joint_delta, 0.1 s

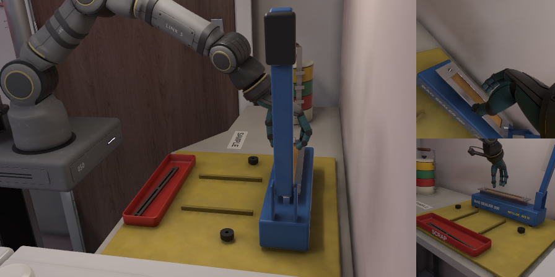R joints -10 41 -19 79 31 27 -27, 646 -12 136, 0 -1 -100, 100 4 0, 39, tips 13 14 105, 18 66 106, 3 64 106. Torso joints 524. Base. Camera 716 -824 491, -26 89 -39, 97 25 -7

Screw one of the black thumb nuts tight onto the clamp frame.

R435421508615482461507496t500501500i500497500m500498500 B500500500
